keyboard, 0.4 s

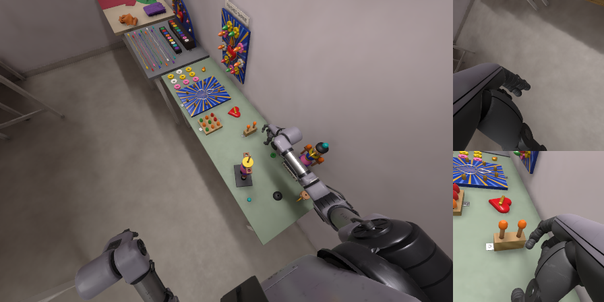R 225 784 441, -32 95 -3, 6 5 100, 40, tips 15 9 117, 24 84 118, 5 43 74, -11 40 65, -27 37 59. L -345 661 -111, -8 90 -43, 42 -36 -83, 96, tips 15 12 123, 26 -105 124, 5 -106 125, -16 -106 122, -40 -102 103. Base. Head -28 66. Camera 935, 0 91 41, 100 0 0

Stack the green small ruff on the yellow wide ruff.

R> d42 f42 s33 i1 e16
